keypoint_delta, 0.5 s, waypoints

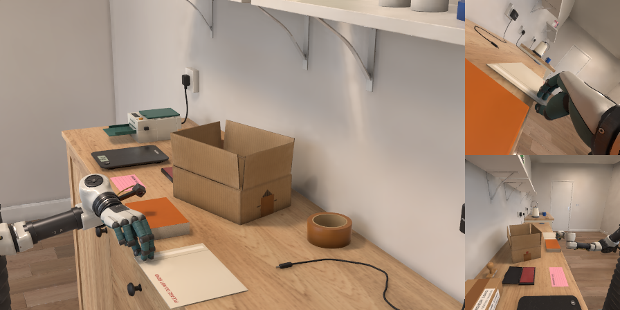R -193 658 1324, 36 80 -48, 47 -60 -64, 13, tips 15 32 124, 23 60 124, 6 60 123, -10 40 61, -21 39 55. Camera 1517, 0 31 95, 100 0 0

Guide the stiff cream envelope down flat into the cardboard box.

R503487499504494494492510510t502521492i499492497m500494498r500501496l500501497
